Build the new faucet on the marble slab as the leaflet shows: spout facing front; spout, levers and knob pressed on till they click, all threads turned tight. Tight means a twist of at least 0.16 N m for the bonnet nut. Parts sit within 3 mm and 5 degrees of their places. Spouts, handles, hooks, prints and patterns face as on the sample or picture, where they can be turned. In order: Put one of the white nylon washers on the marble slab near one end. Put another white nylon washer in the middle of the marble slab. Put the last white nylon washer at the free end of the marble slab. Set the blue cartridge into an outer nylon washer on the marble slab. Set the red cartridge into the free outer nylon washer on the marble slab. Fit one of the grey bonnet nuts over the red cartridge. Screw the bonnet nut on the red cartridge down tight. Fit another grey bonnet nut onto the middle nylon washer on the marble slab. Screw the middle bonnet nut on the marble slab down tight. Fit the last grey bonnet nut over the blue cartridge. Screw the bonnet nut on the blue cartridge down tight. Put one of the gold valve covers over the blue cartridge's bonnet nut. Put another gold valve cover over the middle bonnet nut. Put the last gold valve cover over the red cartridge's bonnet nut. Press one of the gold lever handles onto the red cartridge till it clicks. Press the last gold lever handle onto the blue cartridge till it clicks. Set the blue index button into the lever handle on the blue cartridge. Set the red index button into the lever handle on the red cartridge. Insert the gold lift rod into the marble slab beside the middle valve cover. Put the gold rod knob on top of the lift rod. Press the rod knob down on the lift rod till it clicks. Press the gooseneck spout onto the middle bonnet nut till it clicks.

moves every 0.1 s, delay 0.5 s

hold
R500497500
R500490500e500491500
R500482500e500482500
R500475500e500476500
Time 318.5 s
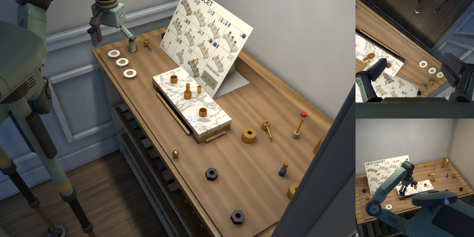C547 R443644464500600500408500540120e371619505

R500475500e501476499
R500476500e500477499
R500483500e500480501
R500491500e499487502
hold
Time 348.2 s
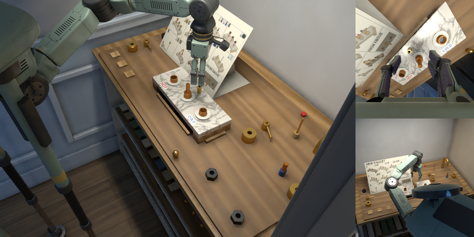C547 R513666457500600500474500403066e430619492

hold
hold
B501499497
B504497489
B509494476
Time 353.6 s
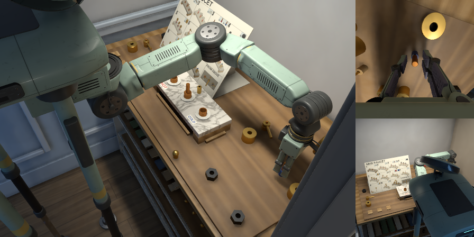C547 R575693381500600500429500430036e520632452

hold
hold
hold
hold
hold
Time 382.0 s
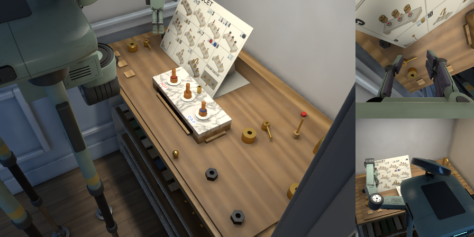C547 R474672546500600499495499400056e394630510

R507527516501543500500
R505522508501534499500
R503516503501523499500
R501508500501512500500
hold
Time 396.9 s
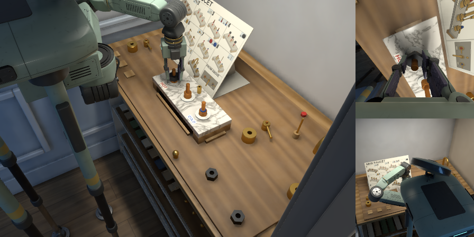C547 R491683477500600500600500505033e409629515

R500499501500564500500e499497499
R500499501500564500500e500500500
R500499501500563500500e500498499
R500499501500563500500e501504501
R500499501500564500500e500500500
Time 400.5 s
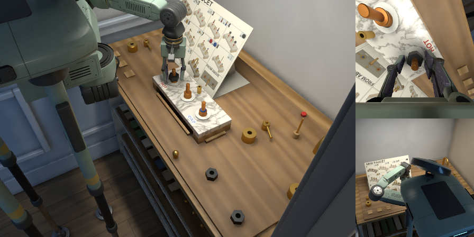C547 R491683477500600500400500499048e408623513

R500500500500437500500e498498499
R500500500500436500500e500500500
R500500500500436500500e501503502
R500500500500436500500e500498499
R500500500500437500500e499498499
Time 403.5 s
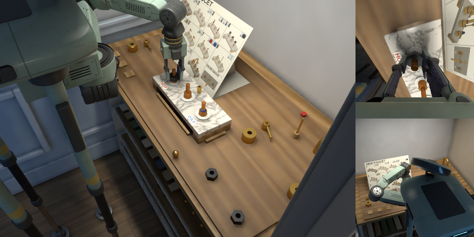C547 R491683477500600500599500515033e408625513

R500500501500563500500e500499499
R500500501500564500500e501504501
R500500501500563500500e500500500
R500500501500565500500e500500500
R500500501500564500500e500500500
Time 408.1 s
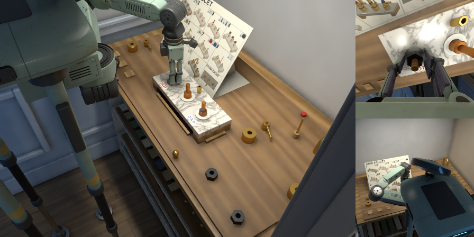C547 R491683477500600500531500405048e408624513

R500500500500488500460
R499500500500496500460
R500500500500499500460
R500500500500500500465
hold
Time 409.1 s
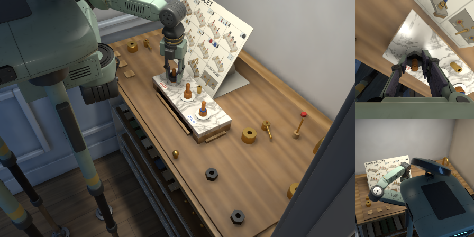C547 R491683477500600500593500464034e408624513

R500500500500549500500
R500500500500556500500
R500500500500559500500e507521507
R500500501500561500500e503512504
R500500501500561500500e501501500
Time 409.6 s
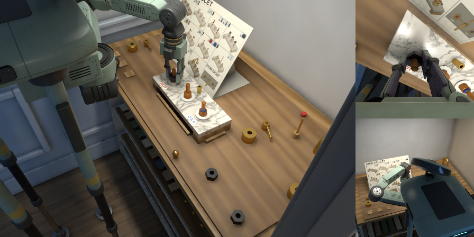C547 R491683477500600500589500455033e408626514

R500500501500562500500e501503501
R500500501500560500500e499497499
R500500501500561500500e500500500
R500500501500561500500e499497499
R500500501500561500500e499497499
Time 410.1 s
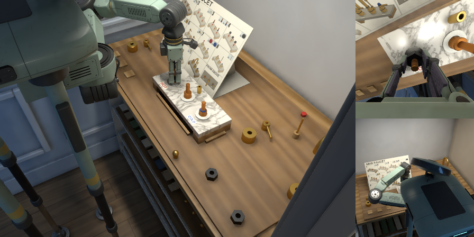C547 R491683477500600500503500400033e411637518

R500500501500562500500e500500500
R500500501500561500500e499500500
R500500501500561500500e501504501
R500500501500561500500e500500500
R501500501500561500500e501503501
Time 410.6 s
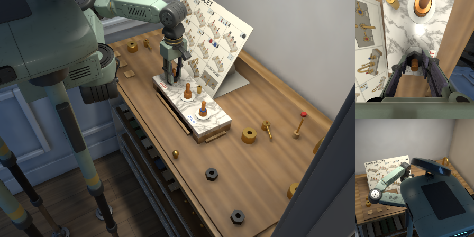C547 R491683477500600500414500449033e411637518

R501500501500560500500e499496499
R501500501500556500500e501503501
R501500501500547500500e498495499
R501500501500534500500e498495499
R501500501500523500500
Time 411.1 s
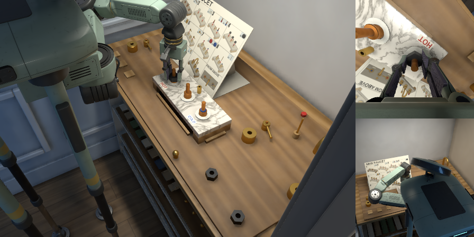C547 R491683477500600500414500551033e412637518

R501500501500513500500
hold
R500500501500505500500
hold
hold
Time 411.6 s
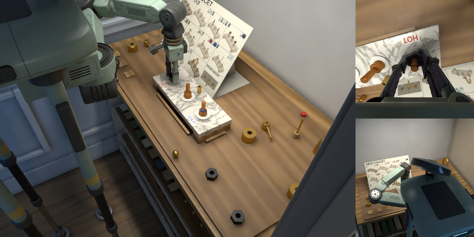C547 R491683477500600500477500597033e411636517

R500500501500504500515
hold
hold
hold
R500500499
hold
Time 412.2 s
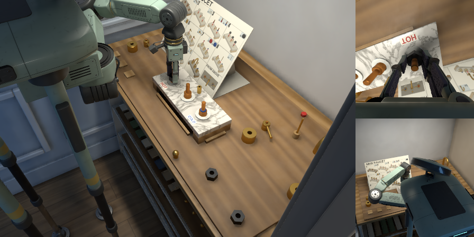C547 R491683477500600500482500598034e411637518

hold
hold
R500495500
R500488500500500500507
R500476500500499500500
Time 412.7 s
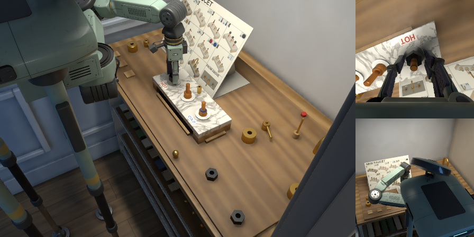C547 R491683477500600500485500599049e411637518

R501467497500496500500
R503465488500490500500e508470493
R506471477500484500500e513464491
R511481462500479500500e522459489
R514492452500476500500e535468493
R515501447500476500500e549485499
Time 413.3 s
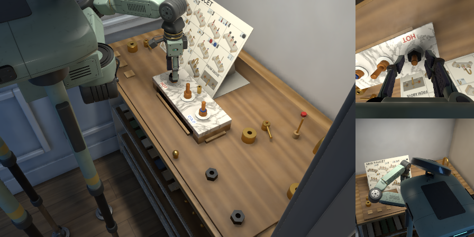C547 R491676477500600500484500599049e412635517

R516504446499476500500e561499503
R516507445499476500500e568504501
R517507445499476500500e571505495
R517509446499476500500e571508489
R518509446499476499500e573511483
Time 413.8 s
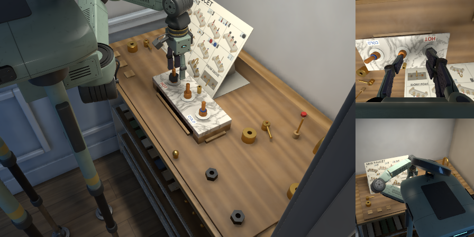C547 R495666463500600501457499590056e421618513

R517510447500476499500e567505477
R517511447499476499500e563505471
R518512447499476500500e560506466
R519513449499476500500e555508463
R519513448500476499500e553510459
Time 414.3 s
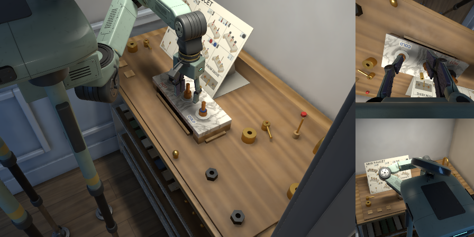C547 R503669432499600500421499561056e455618511

R518514447500476499500e547508457
R518517449499476499500e542513457
R518521451499475499500e536512458
R514526463499478499500e525510467
R509529475499483499500
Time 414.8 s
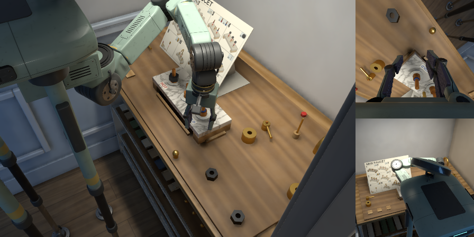C547 R512675405499600500403499523056e487620495

R505526487499488499500
R503517495499493500500
R501508499
R500503500
hold
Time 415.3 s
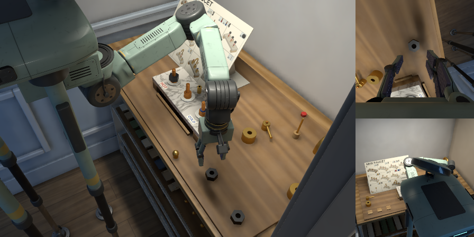C547 R519685382500600501401500483056e507625473

hold
R501503500
R500508499
R500515499
R500519499500499500500
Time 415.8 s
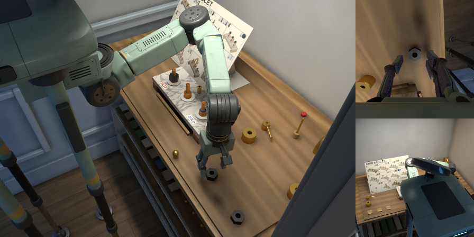C547 R520692380500600500403500474056e509627470

R500517499
R500512500
hold
R500501500
hold
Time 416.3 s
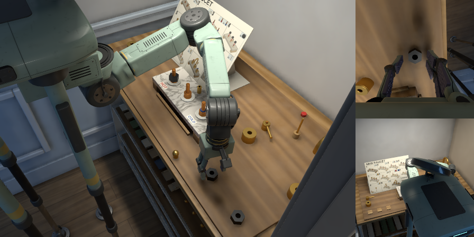C547 R520696380500600500403500475056e510629469

R500500500500500500460
R500500500500500500460
R500500500500500500460
R500500500500500500460
R500500500500500500460
R500500500500500500465
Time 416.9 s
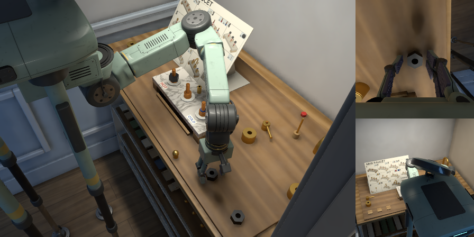C547 R520700379500600500404500474056e511631469

hold
hold
hold
hold
hold
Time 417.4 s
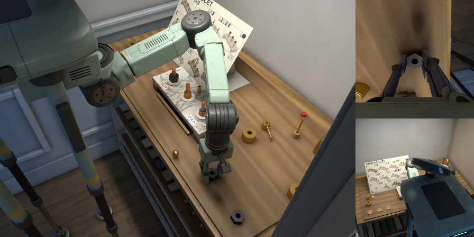C547 R520700379500600500404500474034e511631469

hold
R500494500
R500487501500498500500
R499475505500491500500
R496467511501482500500e489482509
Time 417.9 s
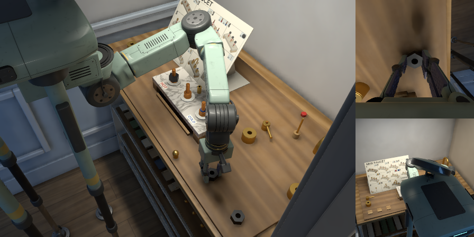C547 R520700379500600500404500474033e511631469

R492462523501473500500e485491521
R488464535500466500500e476491533
R486469546500462500500e466488542
R484474551501461500500e459486543
R484478552501462501500e461500543
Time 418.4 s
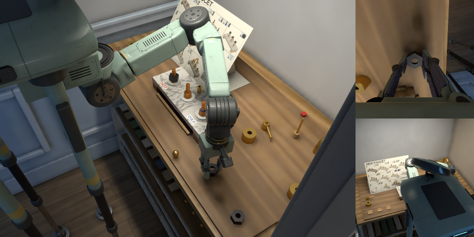C547 R520693381500600500406500466033e509628470

R484480553500462501500e457503542
R486482553500462501500e450497539
R486482555501461501500e442491535
R487483555501461501500e439492531
R489485555501462501500
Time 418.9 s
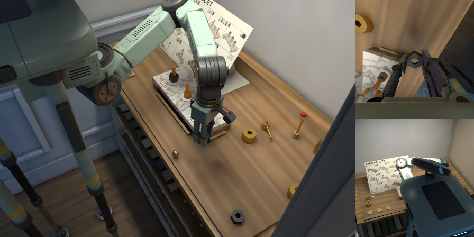C547 R514677401501600500443500418033e496622487

R490487557500461501500
R491489555500462500500
R493495550501464500500
R494501543501467501500
R496507527501477501500
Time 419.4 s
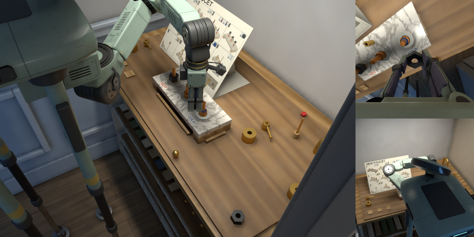C547 R508668425500600500499500400033e470621506

R498509513501486500500
R500507504501493500500
hold
hold
hold
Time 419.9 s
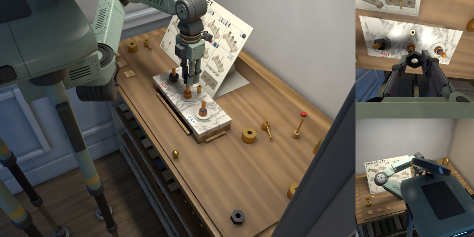C547 R504665453500600499564500423033e440619514

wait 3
R500505500
R500511499
R500518499e503510504
R500522499
R500525500
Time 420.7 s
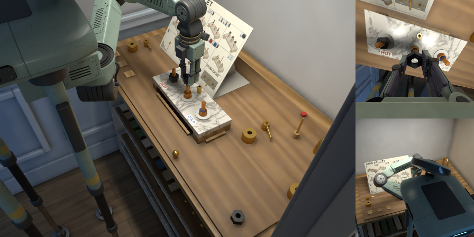C547 R503667455500600500570500429033e437619514

R500523500
R500519500
R500514500
R500507500
R500502500
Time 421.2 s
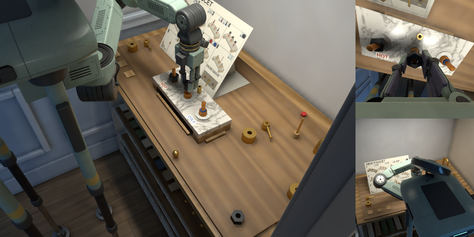C547 R503675455499600500570501429033e438622516

hold
hold
R500501500500517500500
R500501500500536500500
R500501500500552500500
